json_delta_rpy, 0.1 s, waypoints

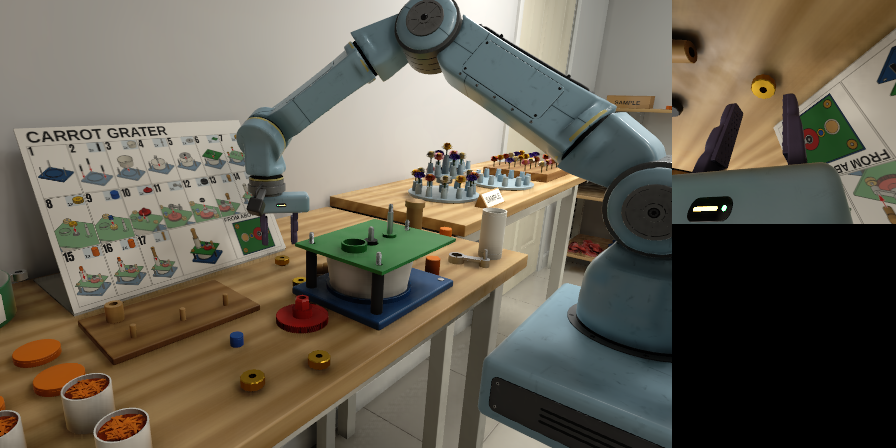R 643 155 57, 0 0 -100, 63 78 -1, 43. Camera -3 691 328, 64 -72 -28, -75 -67 2

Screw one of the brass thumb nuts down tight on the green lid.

{"arm": {"position": {"x": -1.5, "y": -9.8, "z": -25.4}, "rotation": {"roll": 0.0, "pitch": 0.0, "yaw": -0.1}}}
